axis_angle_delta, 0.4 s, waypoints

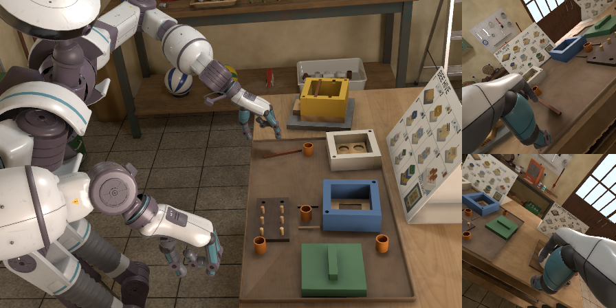R 396 -499 281, -1 0 -100, 99 -13 -1, 21, tips 21 29 153, 23 86 155, 9 55 93. L 581 270 71, 16 -3 -99, -92 35 -16, 53, tips 22 -8 153, 21 -109 155, 8 -54 93. Base. Camera 516 -1236 1054, -3 82 -57, 99 -4 -10

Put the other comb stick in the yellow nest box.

right position: 0.0 0.0 0.0; gripper: 2.1; thumb: 0.0 0.0 0.0; index: 0.0 0.0 0.0; middle: 0.0 0.0 0.0
left position: 1.6 -0.7 0.2; rotation: 0.09 0.14 -0.99 17.6; gripper: 3.1; thumb: 0.2 -1.6 -1.9; index: 0.3 1.7 -2.0; middle: 0.0 0.0 0.0
base: 0.0 0.0 0.0
